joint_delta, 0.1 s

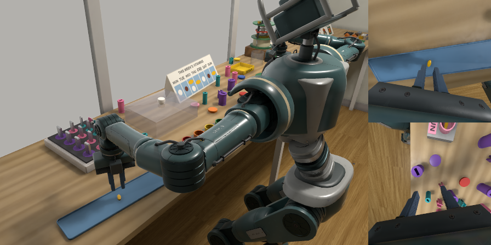R joints 86 97 -74 125 -83 100 -81, 301 -415 152, 0 0 -100, 94 34 0, 54. L joints 80 97 -87 107 -91 82 -18, 330 505 58, 0 -1 -100, -46 -89 0, 19. Torso joints 306. Base. Camera -292 900 685, 58 -65 -50, -74 -67 0

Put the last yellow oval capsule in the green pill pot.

L498498498496500497492500 B500500500
